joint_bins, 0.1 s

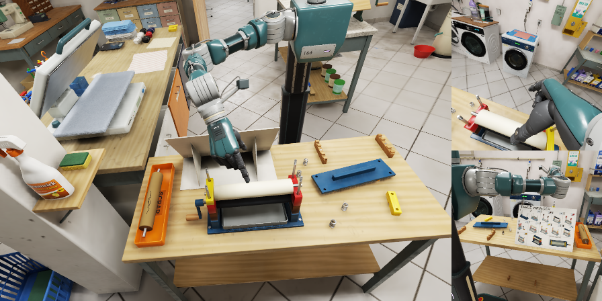R joints 78 62 -68 77 95 -59 18, 651 -309 1151, -1 41 -91, 100 3 0, 72, tips 15 -12 123, 15 106 124, 6 43 74, -10 40 66, -21 39 59. Torso joints 799. Base. Camera 1078 -307 1630, -70 -8 -71, -2 99 -10

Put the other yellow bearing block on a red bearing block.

132 123 122 137 117 133 149 191 128 128 128 128 128 128 128 128 128 128 128 128 128 128 128 127 128 128 128
